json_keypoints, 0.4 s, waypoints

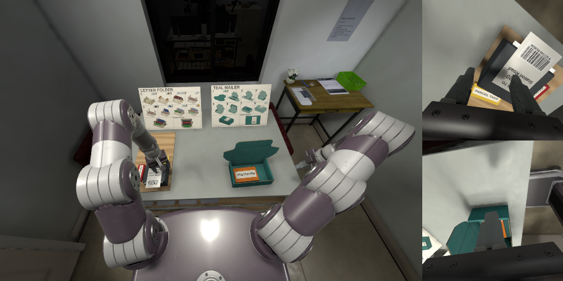R 366 -468 168, 14 29 -95, -99 -3 -15, 0. L 411 249 120, 1 -2 -100, -42 91 -2, 62. Base. Camera 17 -4 871, 60 -2 -80, -4 -100 0
{"right": {"points": [349.3, -503.1, 281.8, 375.5, -467.9, 169.7, 355.7, -468.4, 166.7]}, "left": {"points": [409.7, 251.4, 239.6, 393.4, 286.3, 118.7, 427.6, 211.3, 120.5]}, "base": [0.0, 0.0, 0.000]}

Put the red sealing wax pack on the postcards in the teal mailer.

{"right": {"points": [349.4, -502.1, 282.2, 375.5, -466.9, 170.1, 355.8, -467.5, 167.1]}, "left": {"points": [434.6, 414.9, 236.6, 434.4, 450.4, 116.2, 436.0, 377.0, 116.9]}}
